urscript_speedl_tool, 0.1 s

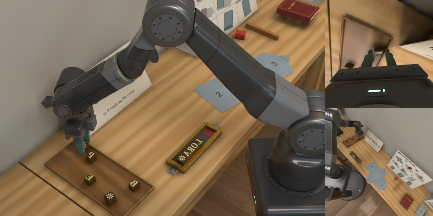R -238 980 898, 0 100 0, 20 0 98, 34. Camera 1830, -1 68 73, 100 1 0

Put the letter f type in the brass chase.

speedl(in_tool([0.008, 0.000, 0.000, 0.00, 0.00, 0.00]), a=5)
rq_move(224)
